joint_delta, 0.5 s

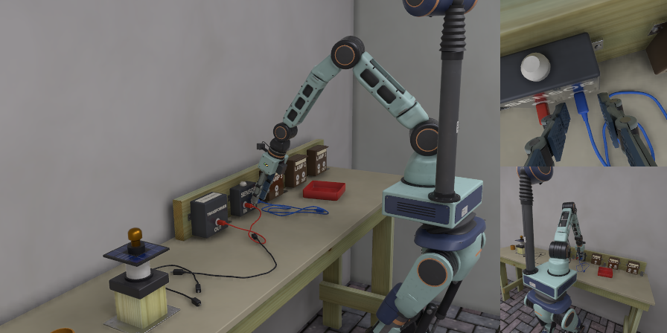R joints -25 38 -12 108 11 10 2, 603 128 70, 42 2 -91, 8 -100 1, 41. Torso joints 374. Base. Camera -610 1681 704, 61 -75 -26, -78 -62 -3

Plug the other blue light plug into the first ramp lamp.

R241482250544539572744500
